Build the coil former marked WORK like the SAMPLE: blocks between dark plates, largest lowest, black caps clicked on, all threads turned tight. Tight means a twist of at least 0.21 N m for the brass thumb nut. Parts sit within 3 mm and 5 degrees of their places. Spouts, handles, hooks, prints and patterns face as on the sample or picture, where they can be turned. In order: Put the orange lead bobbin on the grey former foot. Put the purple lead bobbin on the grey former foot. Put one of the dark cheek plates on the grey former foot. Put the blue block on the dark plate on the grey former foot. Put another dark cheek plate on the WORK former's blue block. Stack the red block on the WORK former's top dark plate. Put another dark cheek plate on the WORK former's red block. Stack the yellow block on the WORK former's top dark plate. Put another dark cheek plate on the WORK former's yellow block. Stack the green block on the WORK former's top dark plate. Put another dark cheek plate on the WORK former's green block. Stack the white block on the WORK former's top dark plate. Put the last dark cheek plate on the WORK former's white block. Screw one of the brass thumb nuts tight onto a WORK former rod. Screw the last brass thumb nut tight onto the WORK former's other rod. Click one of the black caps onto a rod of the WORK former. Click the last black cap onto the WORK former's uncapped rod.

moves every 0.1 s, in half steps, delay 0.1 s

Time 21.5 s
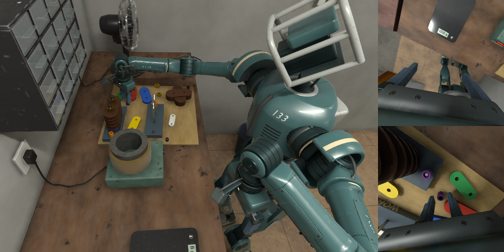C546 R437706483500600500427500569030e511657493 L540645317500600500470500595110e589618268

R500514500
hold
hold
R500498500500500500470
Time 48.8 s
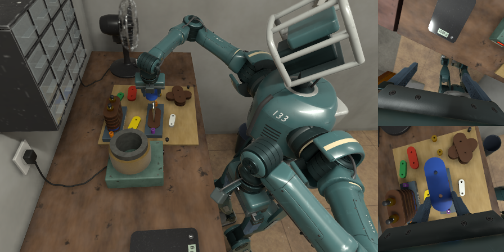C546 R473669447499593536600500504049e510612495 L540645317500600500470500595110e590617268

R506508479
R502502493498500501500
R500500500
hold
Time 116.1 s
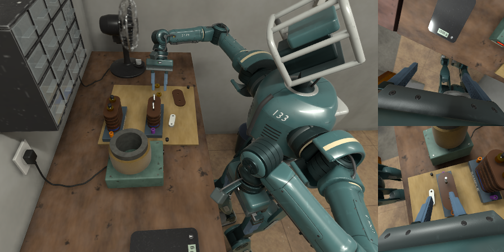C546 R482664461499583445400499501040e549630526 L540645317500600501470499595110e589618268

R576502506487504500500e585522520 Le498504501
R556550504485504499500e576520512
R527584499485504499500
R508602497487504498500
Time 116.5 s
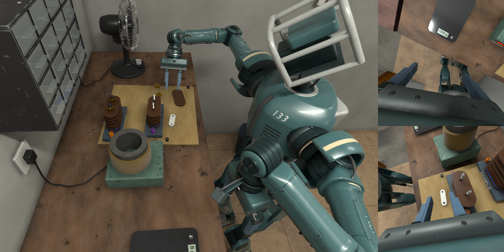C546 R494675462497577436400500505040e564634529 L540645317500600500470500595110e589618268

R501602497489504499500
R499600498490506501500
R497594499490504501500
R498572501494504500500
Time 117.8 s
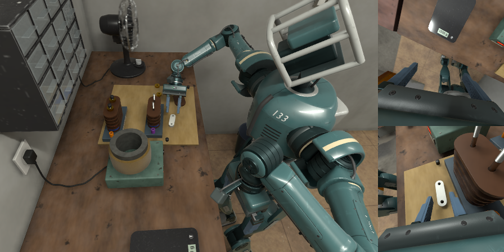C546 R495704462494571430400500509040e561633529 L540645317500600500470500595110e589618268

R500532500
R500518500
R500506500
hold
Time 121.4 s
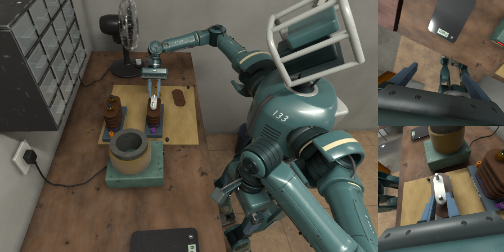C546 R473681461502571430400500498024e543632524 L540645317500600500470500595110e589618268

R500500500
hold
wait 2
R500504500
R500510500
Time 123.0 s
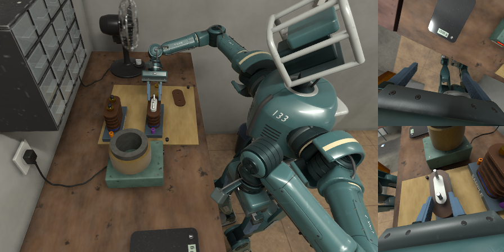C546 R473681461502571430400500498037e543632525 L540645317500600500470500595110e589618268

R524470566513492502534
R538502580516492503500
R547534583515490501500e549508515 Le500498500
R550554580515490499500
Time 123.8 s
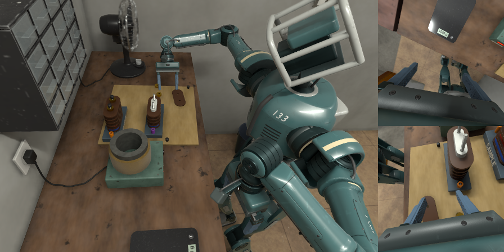C546 R491691492507584446401499485071e562633529 L540645317500600501470499595110e589618268

R544556569513494500500
R535544554511494501500e523506501
R525528536507496502500
R512514517
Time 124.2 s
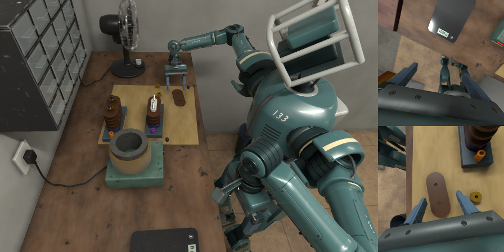C546 R499701506509588453402500480071e567633530 L540645317500600500470500595110e589618268

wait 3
R500500500
hold
hold
R500512500
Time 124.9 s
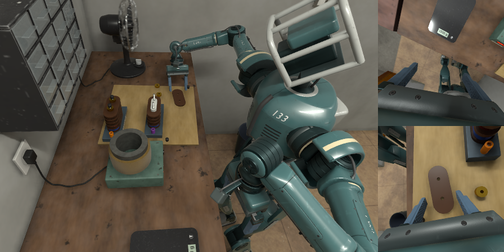C546 R500703507509588454402500480071e568633530 L540645317500600500470500595110e589618268

R499524498
R497526499
R500524500
R500514500
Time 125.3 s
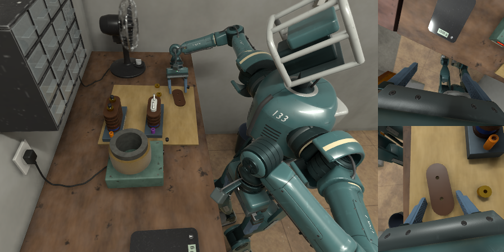C546 R500708507509588454402500480071e566633530 L540645317500600500470500595110e589618268

hold
hold
R500500500500500500460
R500500500500500500460
R500500500500500500460
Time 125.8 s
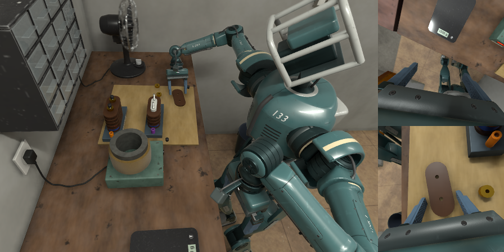C546 R500708507509588454402500480058e566633530 L540645317500600500470500595110e589618268

R500500500500500500460
R500500500500500500490
R500500500500500500490
R500500500500500500490
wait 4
R499484496
R495466491500502500500
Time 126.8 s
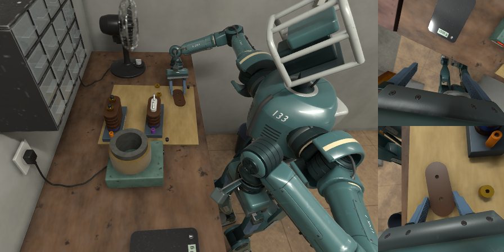C546 R500707507509588454402500480057e566633530 L540645317500600500470500595110e589618268

R485446473500504500500
R474434454500504500500
R468426443499506498500
R466422442499506498500
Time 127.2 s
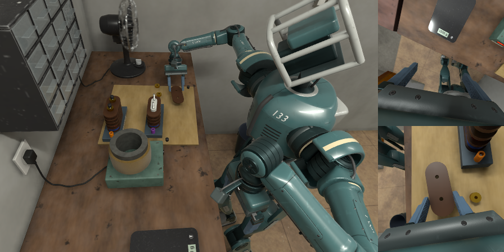C546 R496696500507588454401500483057e565633530 L540645317500600500470500595110e589618268

R466422442500506500500
R466422442500506500500
R468422441500506500500
R465424440500508500500
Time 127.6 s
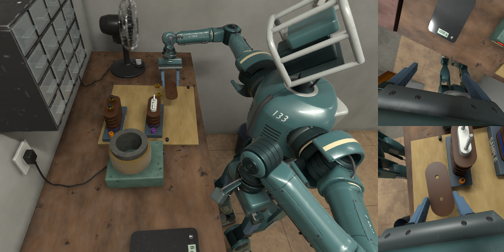C546 R489679487506588454401500488057e558632529 L540645317500600500470500595110e589618268

R462434432500508500500
R458448425500508500500
R455478422500508500500
R454502425498508501500
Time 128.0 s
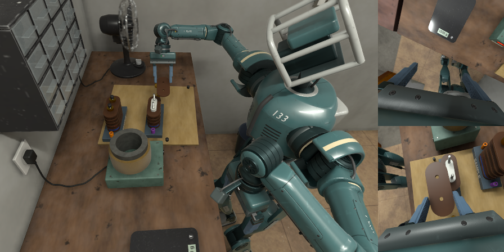C546 R479667470503589454400500495057e545631525 L540645317500600500470500595110e589618268

R466516442498506501500
R479520463
R490512484
R497504497
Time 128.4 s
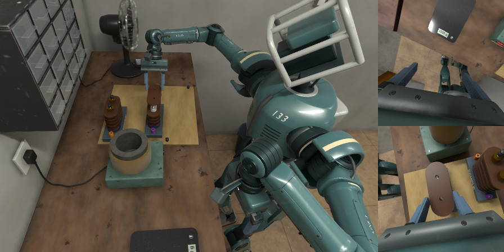C546 R474670461502588453400500497057e538631522 L540645317500600500470500595110e589618268

hold
hold
R500500500
R500502500
R500510500498502501500
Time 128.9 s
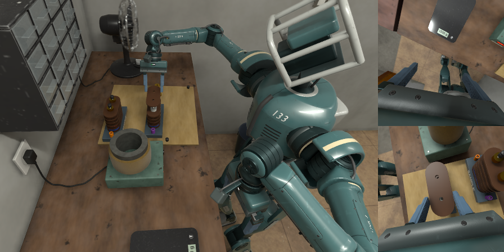C546 R473670461501588453400500497057e538631522 L540645317500600500470500595110e589618268

R500520500496502501500
R501534502
R500544500
R500542500
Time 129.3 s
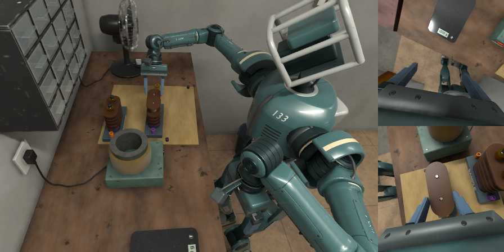C546 R473678461500588452400500498057e540631523 L540645317500600500470500595110e589618268

R500530500
R500516500
hold
R500504500
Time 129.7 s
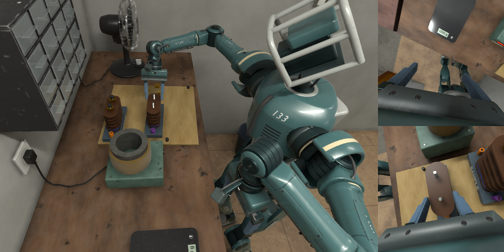C546 R473681461500587452400499498057e540632523 L540645317500600500470499595110e589618268

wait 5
R500504500499500498513
hold
hold
hold
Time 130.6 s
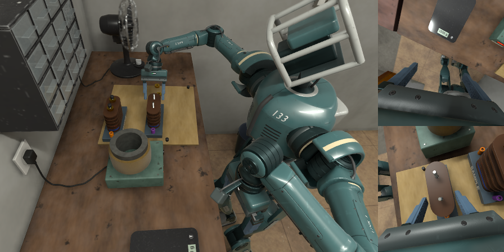C546 R473681461501587451400500498070e539632523 L540645317500600500470500595110e589618268

hold
hold
R500484506503496501500
R499468517505492503500
R498464545510484505500
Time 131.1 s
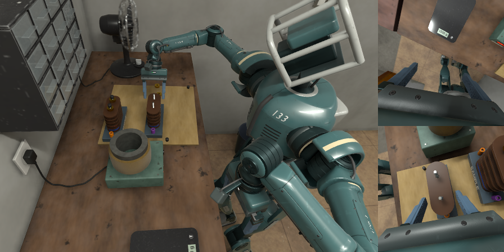C546 R473678462502588453400499495070e539631523 L540645317500600500470500595110e589618268

R498468570515476508472
R498484583519470506500
R497502585520468508500
R495524584520468508500
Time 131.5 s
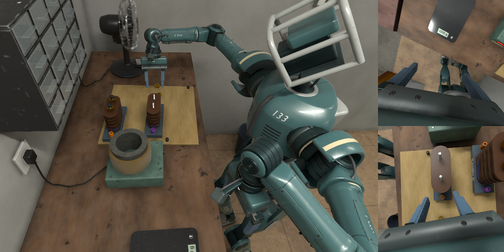C546 R473674479505594465403496474049e541631523 L540645317500600500470499595110e589618268

R495538584520470508500
R495552586520470508500
R495560586520470510500
R495564584520468510500
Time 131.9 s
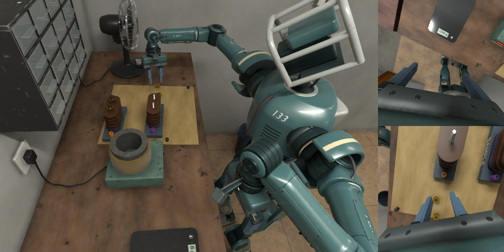C546 R472685497505598480412495452042e543632524 L540645317500600501470499595110e589618268

R494562582520468510500
R494560582520470508500
R495558580520472508500
R495544561515478508500
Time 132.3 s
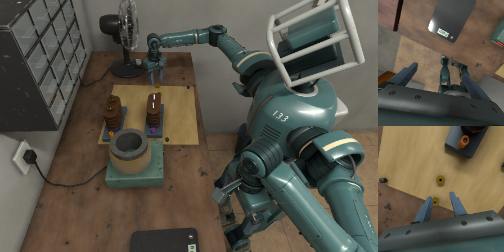C546 R471699517501600497427499432042e544632525 L540645317500600501470499595110e589618268

R497530541510484505500
R496514520505492503500
hold
hold
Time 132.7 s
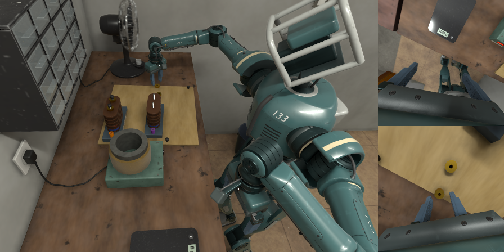C546 R470702521500600500431500428042e544632525 L540645317500600500470500595110e589618268

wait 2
R504514501
R508528504
R506534504
R501528502
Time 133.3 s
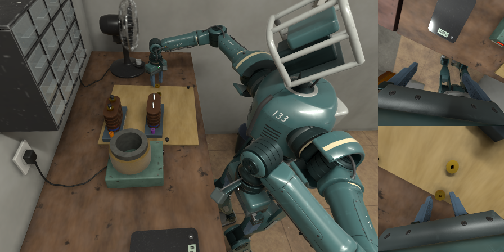C546 R471705521500600500431500428042e544633525 L540645317500600500470500595110e589618268

R499518498
hold
hold
R500500500500500500460
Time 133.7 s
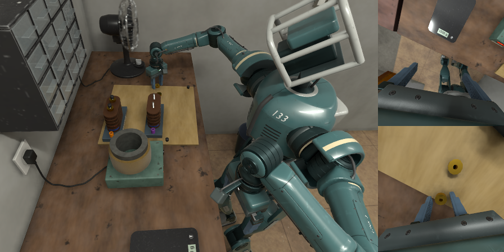C546 R471709521500600500431500428042e544633525 L540645317500600500470500595110e589618268

R500500500500500500460
R500500500500500500460
R500498500500500500467
hold
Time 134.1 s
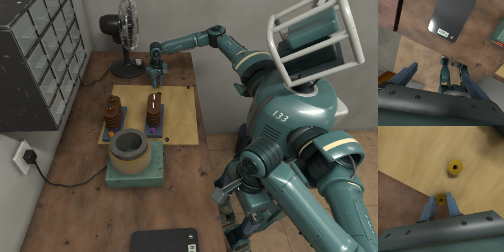C546 R471709521500600500431500428026e544633525 L540645317500600500470500595110e589618268

hold
R500500500
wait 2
R501482496500498500500
R501464489500492500500
R499444471500480500500
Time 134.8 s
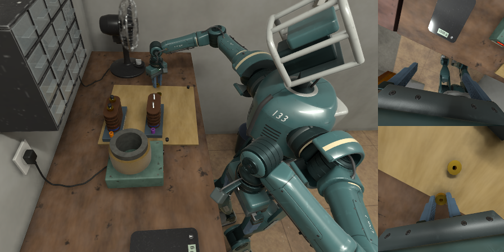C546 R471705520500600500432500426026e545633525 L540645317500600500470500595110e589618268

R496432451500470500500
R496428438502466499500
R496430432502464499500
R497436427500462500500
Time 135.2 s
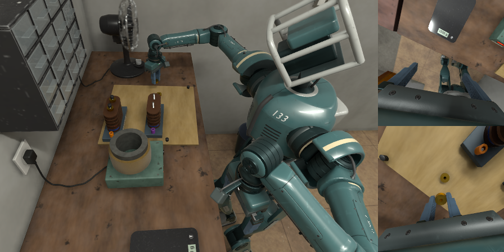C546 R470690508500600501452501412026e544632525 L540645317500600500470500595110e589618268

R497442423500462500500
R495450417500462500500
R494456413500462500500e462494481
R493458411500464500500e457490479 Le503496501
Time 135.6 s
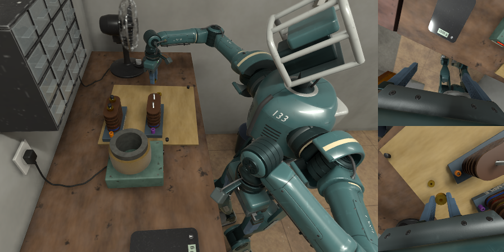C546 R469679490500600501479500402026e537631522 L540645317500600500470500595110e589618268

R495460411500464500500
R495462411500462500500
R494466413499462498500
R494476420499464498500
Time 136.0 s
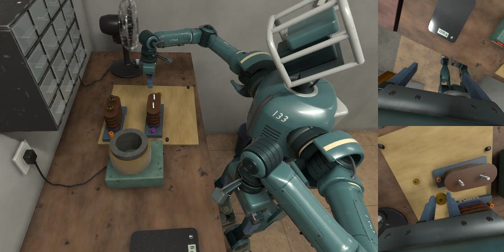C546 R468670468500600500510500401026e527629516 L540645317500600500470500595110e589618268

R496486432500466500500
R497500454500474500500
R499510477500482500500
R499512492
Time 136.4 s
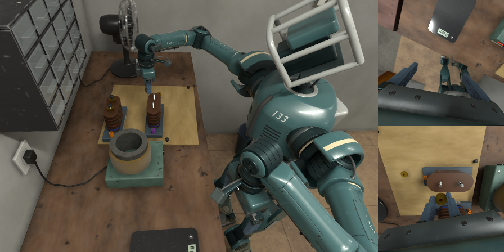C546 R468670460500600500527500404026e521629511 L540645317500600500470500596110e589618268

hold
hold
hold
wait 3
R516500505
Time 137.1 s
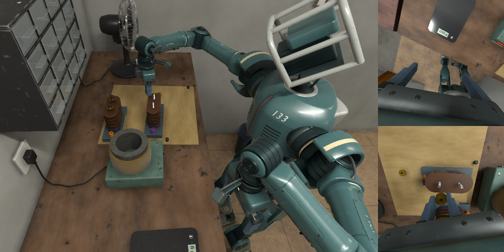C546 R468671460500600500528500404026e521629511 L540645317500600500470500595110e589618268

R530502509500498500500
R530506507
R520512504
R509516501
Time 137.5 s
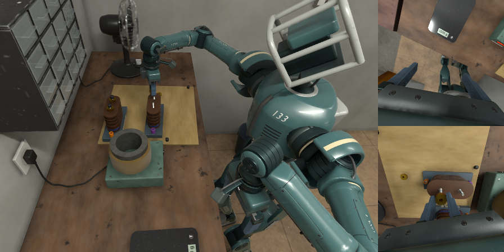C546 R473672461500600500528500404026e525630514 L540645317500600501470499595110e589618268

R503516501
R500510500
hold
hold
